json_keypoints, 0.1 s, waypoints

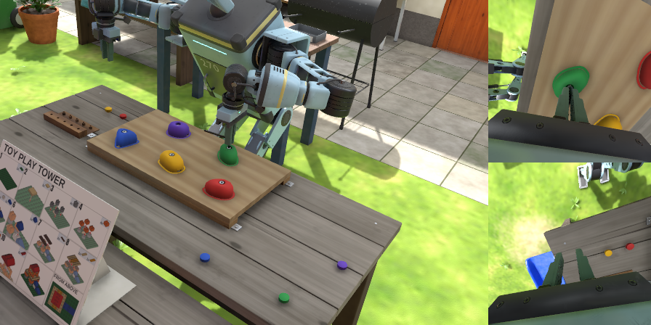R 382 -337 955, 0 0 -100, 0 100 0, 25. L 413 332 903, 0 0 -100, 97 23 0, 5. Base. Camera 1432 1190 1684, -66 -52 -54, -66 75 9
{"right": {"points": [381.4, -336.7, 1074.8, 381.6, -359.3, 954.8, 381.4, -314.4, 954.8]}, "left": {"points": [412.1, 332.9, 1022.8, 425.1, 335.2, 902.8, 400.2, 329.5, 902.7]}, "base": [0.0, 0.0, 0.000]}

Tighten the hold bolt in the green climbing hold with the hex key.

{"right": {"points": [382.3, -336.5, 1075.0, 382.3, -358.5, 954.9, 382.1, -313.6, 955.0]}, "left": {"points": [412.3, 332.6, 1021.7, 421.2, 338.0, 901.8, 404.7, 326.7, 901.7]}, "base": [-0.3, -0.4, 0.000]}
